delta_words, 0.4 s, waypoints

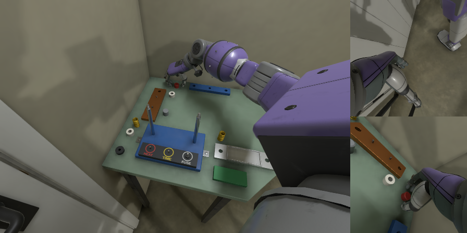R 6 488 614, 4 98 20, -97 0 22, 41, tips 15 19 125, 24 75 126, 6 75 125, -10 40 67. L -165 904 -388, 29 76 -58, 58 -62 -54, 96, tips 15 12 123, 21 -106 124, 4 -106 125, -13 -107 122. Base. Head -42 50. Camera 1307, 0 77 64, 100 0 0

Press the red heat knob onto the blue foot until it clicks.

R right 0 close 24t500514498i499490499m500492499r500500499 L right 0 B500500500
